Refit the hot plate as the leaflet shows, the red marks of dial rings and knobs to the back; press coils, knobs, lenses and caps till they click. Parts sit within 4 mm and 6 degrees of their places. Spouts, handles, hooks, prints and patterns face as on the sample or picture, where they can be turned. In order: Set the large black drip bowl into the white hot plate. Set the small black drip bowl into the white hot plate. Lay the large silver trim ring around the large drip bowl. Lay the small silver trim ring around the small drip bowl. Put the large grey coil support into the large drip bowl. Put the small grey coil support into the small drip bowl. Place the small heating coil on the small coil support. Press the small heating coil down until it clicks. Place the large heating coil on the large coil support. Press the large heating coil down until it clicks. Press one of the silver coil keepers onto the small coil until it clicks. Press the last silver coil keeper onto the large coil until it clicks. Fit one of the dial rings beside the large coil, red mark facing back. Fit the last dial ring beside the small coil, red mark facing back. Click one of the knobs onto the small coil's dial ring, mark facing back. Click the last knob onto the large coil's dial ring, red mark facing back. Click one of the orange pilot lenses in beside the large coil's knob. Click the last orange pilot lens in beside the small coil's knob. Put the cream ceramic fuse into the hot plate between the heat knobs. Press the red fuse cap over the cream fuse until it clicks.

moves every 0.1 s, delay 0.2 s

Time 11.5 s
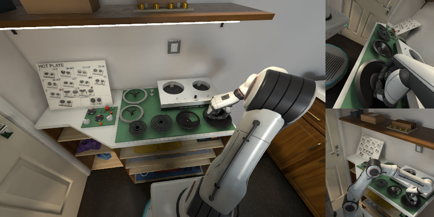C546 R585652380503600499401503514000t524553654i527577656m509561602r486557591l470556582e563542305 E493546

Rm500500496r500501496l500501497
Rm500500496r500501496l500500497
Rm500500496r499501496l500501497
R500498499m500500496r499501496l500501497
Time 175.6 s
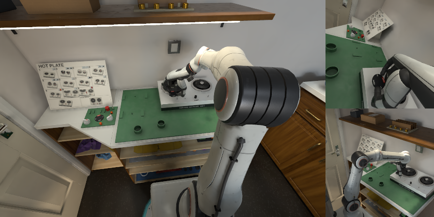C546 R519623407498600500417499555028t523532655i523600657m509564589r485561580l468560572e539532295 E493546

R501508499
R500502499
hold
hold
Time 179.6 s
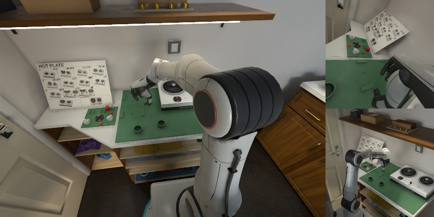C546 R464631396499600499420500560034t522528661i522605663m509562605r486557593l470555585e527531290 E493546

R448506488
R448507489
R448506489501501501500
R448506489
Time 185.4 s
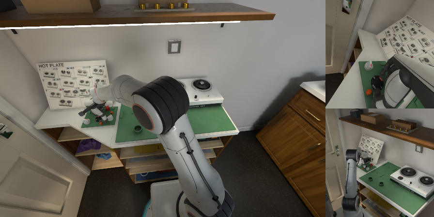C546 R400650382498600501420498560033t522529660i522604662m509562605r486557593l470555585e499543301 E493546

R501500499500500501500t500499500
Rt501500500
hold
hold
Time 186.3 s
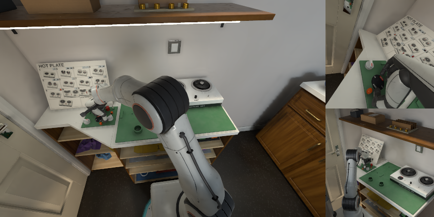C546 R400651382498600501420498559031t522530659i522604661m509562605r486557593l470555584e499543301 E493546

Rt501505499i500497499m500500496r500500496l501501496
Rt501502500i500501500m500500496r500500496
Rt500502500m500500496r499501497l500501497
R500501499m500500498r499502498l500500499
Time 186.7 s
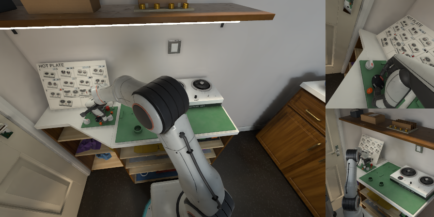C546 R400651381498600501420498559027t522532658i523598660m509562598r486557587l470557579e499543301 E493546

Rr499501500
Rm500500501
R501501500t501502500l500500501
hold
R501500500
R501494500l501500500
R503485500t501502499i500499498
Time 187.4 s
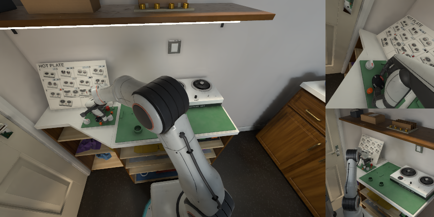C546 R400651381498600501420498559027t522532658i523599660m509562596r485558586l469557578e499543301 E493546

R511476501501501500500t501502498
R523473503t500502498i500499498r500501499l501500499
R537479506500502500500t501504497i501495497m500501498r500501498
R538489507499503500500t501501498i501496499m500500509r500499508l501498507
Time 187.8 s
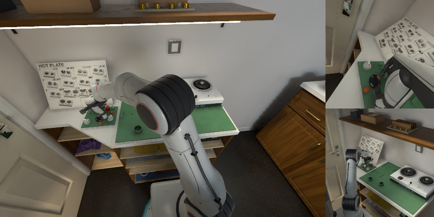C546 R403645382498600502420497560024t523535657i523598658m509562596r485558586l469557578e502541299 E493546

R521496504t501501499
Rt500501499i500499500r500499507
Rt500499500i499500500
R501499499t500501500i500499500
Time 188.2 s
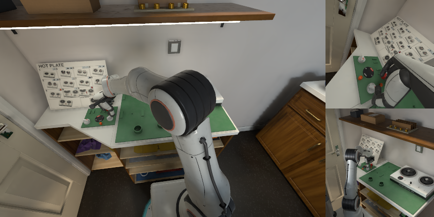C546 R414641384497600501422497562020t524537655i524594657m509562604r486557593l470555584e509537296 E493546

Ri500501500
Rt500502500
hold
hold
Ri500499500
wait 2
R495499498t499494500i499506500
R487500497500499500500t499492502i499508502
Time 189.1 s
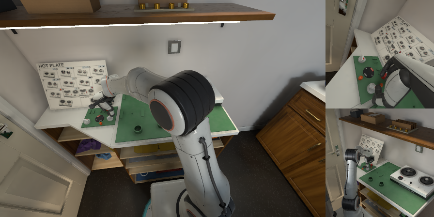C546 R414641384498600501422498562018t524539654i524595656m509562605r486557594l470555585e509537296 E493546

R477502495500498500500
R471504494500498500500
R474511494500498500500
R481518496
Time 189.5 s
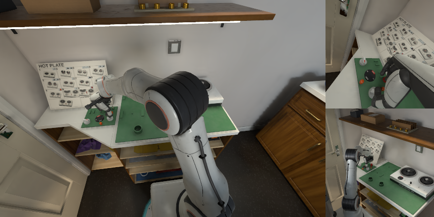C546 R408641383498600500421498561028t523532656i523602658m509562605r486557594l470555585e506539297 E493546

R491518498
R498513498
R502505499
R502501499
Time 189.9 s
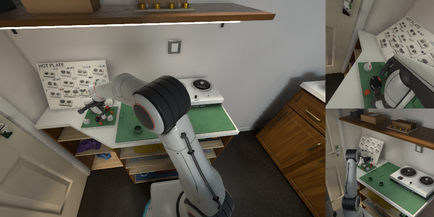C546 R400647382499600500420499560030t523531656i523602658m509562605r486557594l470555585e499543301 E493546

hold
hold
hold
hold
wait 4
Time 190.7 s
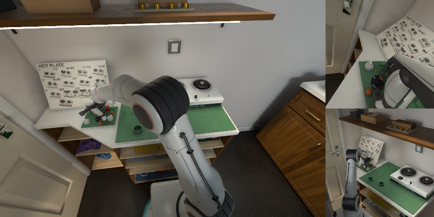C546 R400650381498600500420498560030t523531656i523602658m509562605r486557594l470555585e499543301 E493546

R501501500500499499500
R501503500
R501504499
R501503499
R501501499
hold
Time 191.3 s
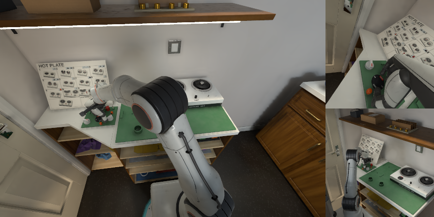C546 R400651382499600500419499559030t523531656i523602658m509562605r486557594l470555585e499544301 E493546

hold
R502500499t500501498i500498497
hold
R501500499
R501500499i500500501
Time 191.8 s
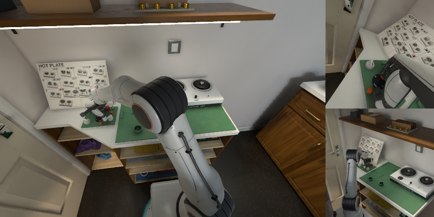C546 R400652381499600500419499559028t523532655i523601656m509562605r486557594l470555585e498544302 E493546

Rt501504500i501496501
Rt501506500i500501501
Rt501505499i500499499
Rt500506498i500497498m500500497r500500498l500501498
Ri500495499m500500496r500500496l500500497
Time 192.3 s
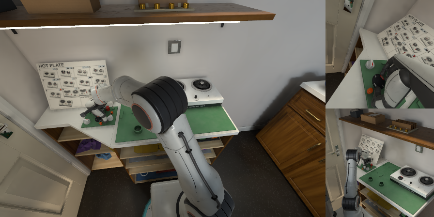C546 R400652381499600500419499559027t523532655i524600657m509562605r486557594l470555585e498544302 E493546

Rm500500495r500500496l501500496
Rt501506499m500500495r500500496l501501496
Rt501507498i501494498m500500496r500501496l501501497
Rm500500496r500501496l500501497
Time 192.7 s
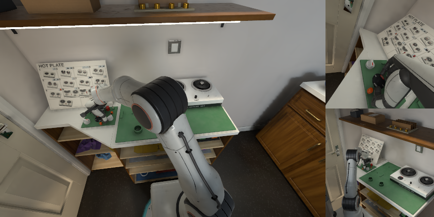C546 R400652381499600500419499559027t523533655i523601656m509562601r486557590l470556582e498544302 E493546

R501499499t500508498i501493498m500501496r500501497l500501497
R501498499t500509498i501492498m500501496r500501497l500501497
R501495499
R501493500t501510497i502491497m500500497r500501497l500501498
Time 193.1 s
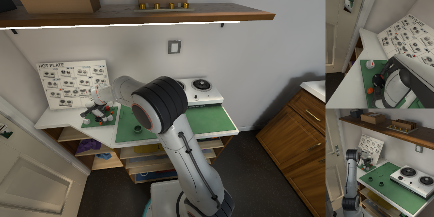C546 R400652381499600500419499559027t523533655i523601656m509562595r486558585l470557577e498544302 E493546

R501493500
Rt501510497i502490497m500501497r499501497l500501498
R501498499
R501498499i501490497r499502498l500501498
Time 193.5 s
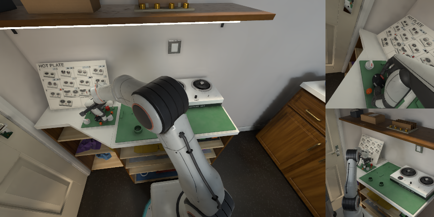C546 R400651381499600500419499559027t523534655i524601656m509563592r486559583l469558575e499543301 E493546

hold
hold
R502492499
R504484500
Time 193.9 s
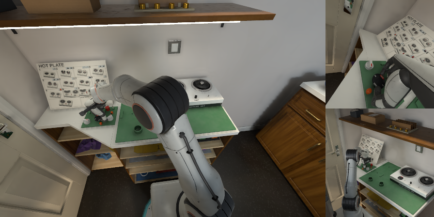C546 R400650381499600500419499559027t523534655i524601657m509564590r485561580l468560572e499543301 E493546

R515478502501501500500
R527479504501502500500
R540483506500503500500
R548489509499503499500
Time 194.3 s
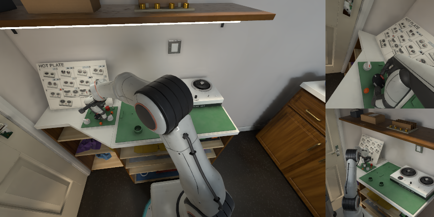C546 R403645382499600501420499560027t523534655i524601657m509564590r485561580l468560572e502541299 E493546

R552492509499504499500
R553492509500504500500
R553491509500504500500
R553492509499504499500
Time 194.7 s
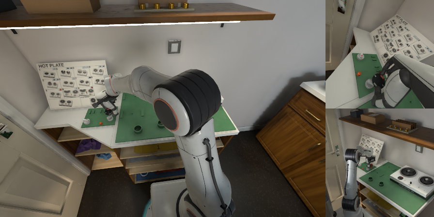C546 R421640385499600501423499564027t523534655i524601657m509564590r485561580l468560572e512535294 E493546

R553493509499503498500
R554492509500503499500
R553492509500504499500
R553492509500504499500
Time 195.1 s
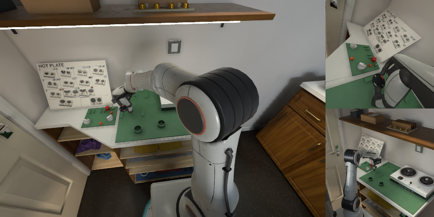C546 R441637389498600501426498568027t523534655i524601657m509564590r485561580l468560572e522532289 E493546

R553492510500504499500
R554492510499504499500
R553492509499504498500
R552492509500503498500
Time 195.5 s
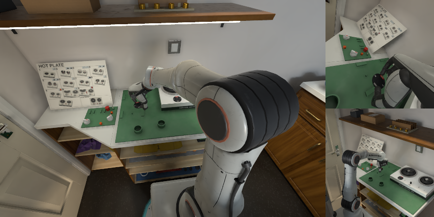C546 R466633393498600501431497572027t523534655i524601657m509564590r485561580l468560572e529529283 E493546

R553492509500503499500
R553493509499504499500
R553493510499504499500
R552492510500504499500
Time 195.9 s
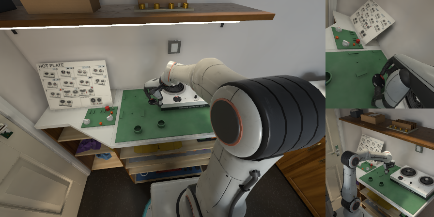C546 R488630397498600501434498575027t523534655i524601657m509564590r485561580l468560572e533529280 E493546

R553492510500504499500
R552492509500504499500
R552493509500504499500
R553493509499504499500
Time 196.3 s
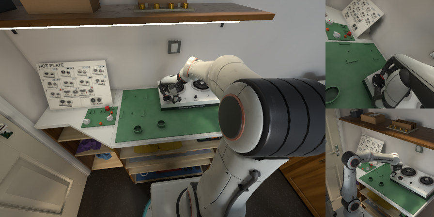C546 R511626402498600501439498579027t523534655i524601657m509564590r485561580l468560572e535529280 E493546

R553492510499504499500
R552492510500503499500
R552492509500503498500
R552492509500504498500
